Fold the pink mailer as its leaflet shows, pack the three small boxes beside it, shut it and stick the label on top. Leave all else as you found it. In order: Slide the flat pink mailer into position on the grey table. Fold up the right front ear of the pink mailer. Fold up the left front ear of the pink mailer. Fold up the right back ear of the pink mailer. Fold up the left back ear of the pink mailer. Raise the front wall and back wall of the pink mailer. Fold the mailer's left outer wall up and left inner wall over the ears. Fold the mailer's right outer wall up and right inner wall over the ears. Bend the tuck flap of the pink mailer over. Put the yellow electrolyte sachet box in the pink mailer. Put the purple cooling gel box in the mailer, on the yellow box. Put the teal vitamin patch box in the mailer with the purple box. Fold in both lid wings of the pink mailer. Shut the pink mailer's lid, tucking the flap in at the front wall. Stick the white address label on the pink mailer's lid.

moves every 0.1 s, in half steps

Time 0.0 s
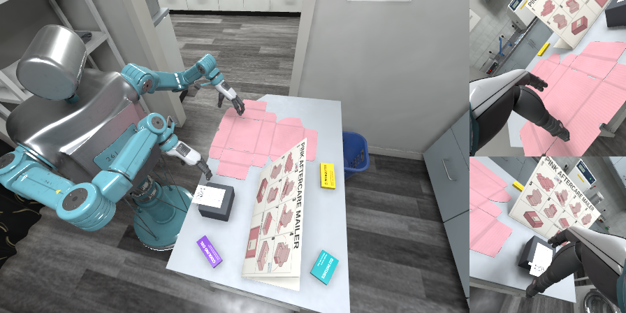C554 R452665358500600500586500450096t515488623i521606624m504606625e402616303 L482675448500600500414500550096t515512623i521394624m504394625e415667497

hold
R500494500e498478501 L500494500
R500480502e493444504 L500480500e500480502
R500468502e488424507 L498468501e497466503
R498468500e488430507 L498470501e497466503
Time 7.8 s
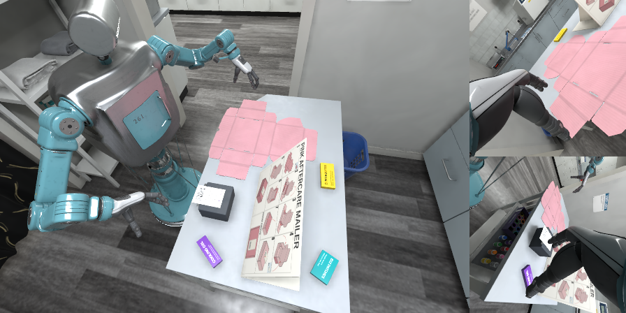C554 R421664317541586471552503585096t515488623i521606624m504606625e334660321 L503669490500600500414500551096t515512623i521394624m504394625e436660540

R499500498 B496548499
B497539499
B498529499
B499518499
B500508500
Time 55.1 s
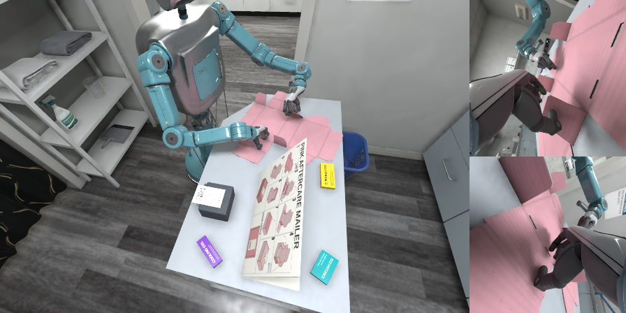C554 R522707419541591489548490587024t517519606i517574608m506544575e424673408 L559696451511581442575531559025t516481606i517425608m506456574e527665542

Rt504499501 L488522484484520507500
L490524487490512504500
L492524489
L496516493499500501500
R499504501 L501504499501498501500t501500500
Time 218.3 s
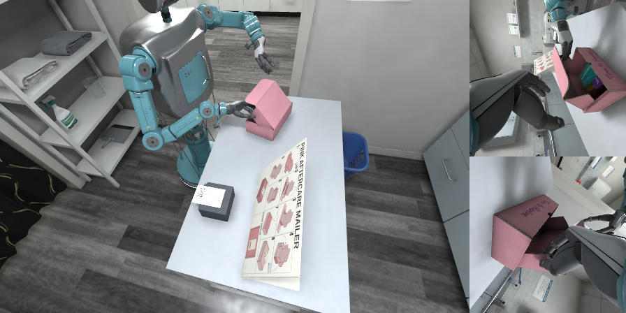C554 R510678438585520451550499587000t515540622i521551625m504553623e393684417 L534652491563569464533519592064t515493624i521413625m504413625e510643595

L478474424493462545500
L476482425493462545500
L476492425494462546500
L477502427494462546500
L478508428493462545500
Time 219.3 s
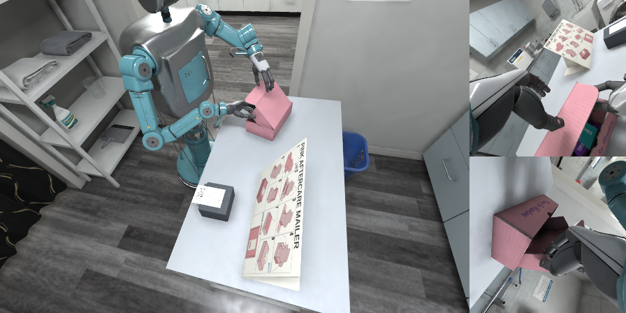C554 R510678438585520451550499587000t515540622i521551625m504553623e393684417 L522653457512597479451524584064t515493624i521413625m504413625e515657543

L501500502
Rt503525489i498476486
R502506499t501512496i499489495m500499500 L501510502
R500506500t500499500i500501500m500501500 L503526501
L503530501
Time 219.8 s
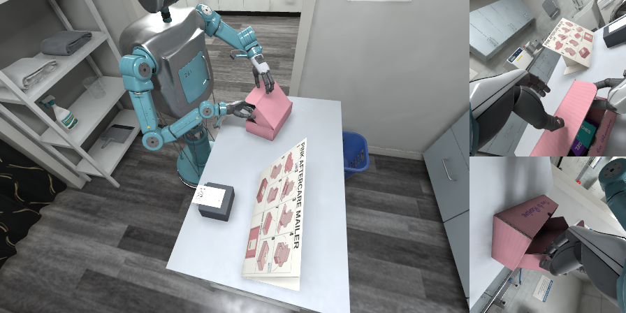C554 R510678438585520451550499587000t514538623i520553625m504554623e393684417 L522656457512597479452524584064t515493624i521413625m504413625e515658545

R498504501t500499500i500502500m500502500 L501526502
R492500503t501499500i500502500m500503500 L501516502
R484498505501498502500t501497499i500504499m500504500
R473494505502496506500t501489500i500512500m500511501 L500502500
R458492505504492510500t500490501i501512500m500510502
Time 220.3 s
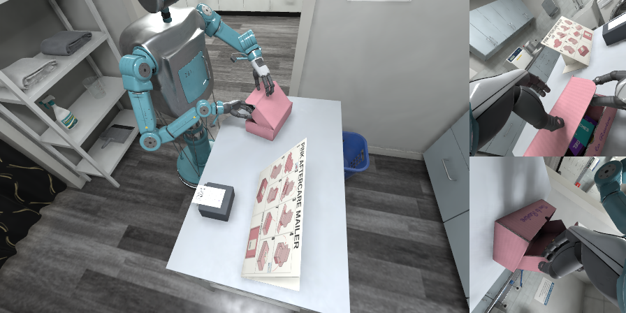C554 R506678439585523453548500588014t515532623i520560625m504562624e391683415 L522659457512597479452524584064t515493624i521413625m504413625e514660547

R448486488509492514500
R444480464511494521500
R454466442514498529500
R470452427516504533500
R515458427514504526500m500501500e537442434
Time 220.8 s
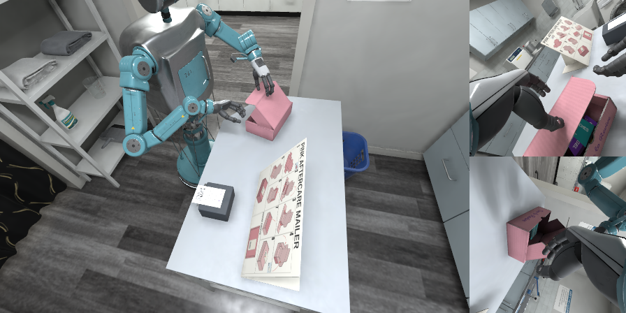C554 R494670427578547459546500589025t515527624i521567625m504567625e386668395 L522659457512597479452524584064t515493624i521413625m504413625e513660547

R571474436509502514500
R606492454508500509500
R618506473512498511500
R618518489517496515500
R618528504523496521500
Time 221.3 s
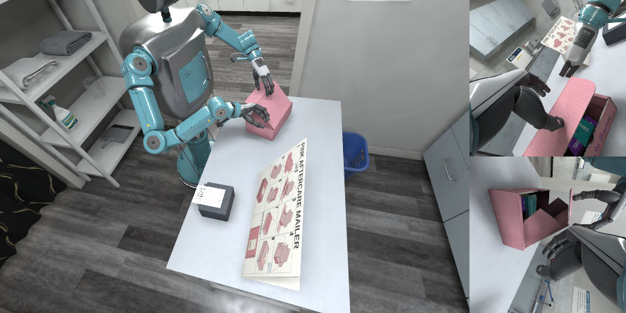C554 R522671418571562467545495589025t515527624i521567625m504567625e411663392 L522659457512597479452524584064t515493624i521413625m504413625e514660547

R614540516529496527500
R609548526535494532500
R591550535536494534500
R573550541536494534500 Lt499500500
R554550544535494532500
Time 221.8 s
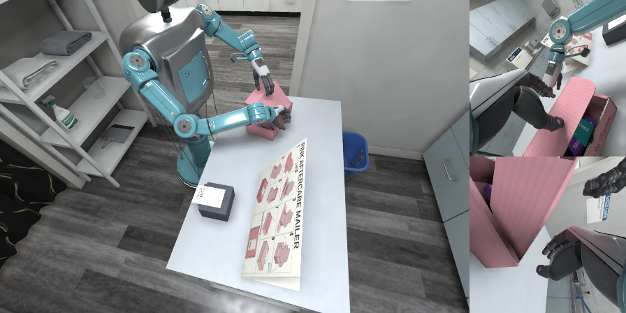C554 R546685427549587495544480588025t515527624i521567625m504567625e442655405 L522659457512597479452524584064t515493624i521413625m504413625e514660547

R533546545531494527500
R519546542528496525500
R512542537522496524500
R506524525514498515500 Lt500501500
hold
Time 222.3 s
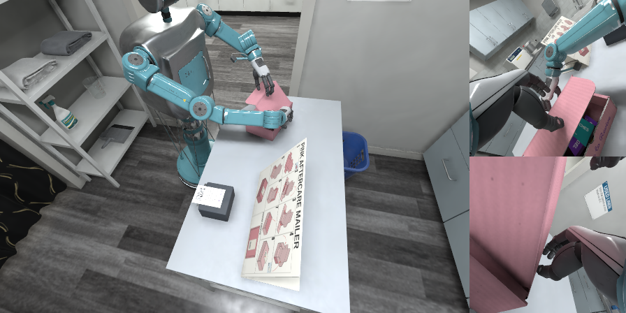C554 R550694437532593515545471584025t515527624i521567625m504567625e457646420 L522659457512597479452524584064t515493624i521413625m504413625e514660547

hold
R500502496
hold
hold
R494500506500498500500 L502504499500498500500
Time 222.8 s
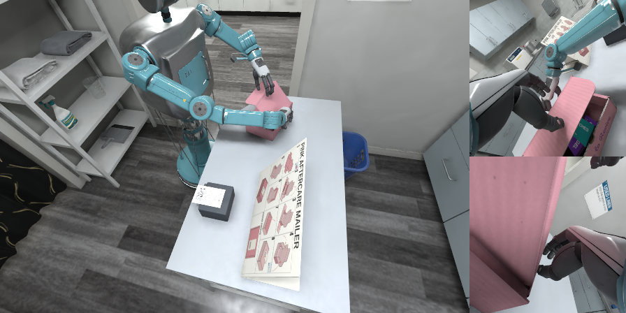C554 R550694437532593515545471584025t515527624i521567625m504567625e457646420 L522659457512597479451524584065t515493624i521413625m504413625e514660547

R488500510500496500500 L502510496500496500500
R486502509 L501524497t500499500
R493502504 L501534497500498500500
L505542497
L508546495
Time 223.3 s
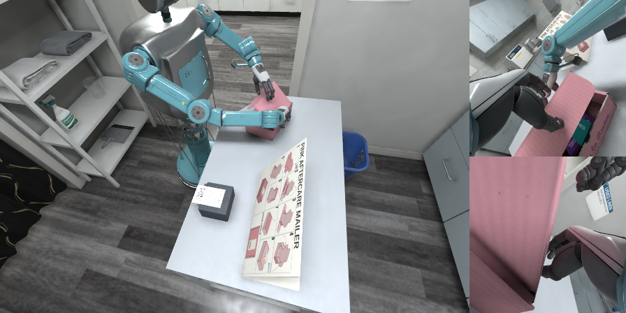C554 R548694438532594515544471585025t515527624i521567625m504567625e455649418 L523666456512597479450524583065t515494624i521413625m504413625e511663548

R498500501 L511548495
Ri500501501 L510548496t501498501
L503548501
L495546503
L493540504503500501500t499495500
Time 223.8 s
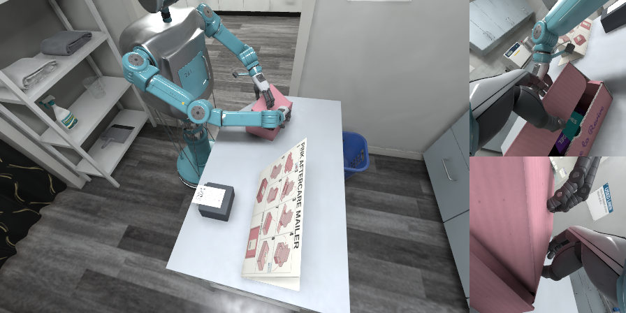C554 R548694439532594515544471585026t515527624i521568626m504567625e455649418 L523678456512597480449524583068t517496625i521412625m504413625e507668552

L490536506509500504500t499494500i500505500m500502500
Ri501500500 L489528505521500511500i500507500m500503500
L490520504530500517500
L490518504528502518500t498494500
L490522504524502516500t498492500i500506500
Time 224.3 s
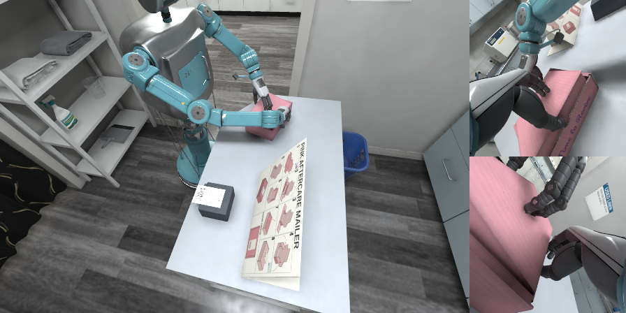C554 R547694439532594515544471585026t515527624i521568626m504567625e455649418 L520683458502600497448503585066t517494625i520414625m504413625e508667547

L493522504516500511500t499491500i500507501m501505500
Ri500499499 L495522503t499490499i500507500m501506499
L497514502504502502500t500496500i501502500m500502500
Lt499506500i501495500m500497500
L499504503503500501500i501494500
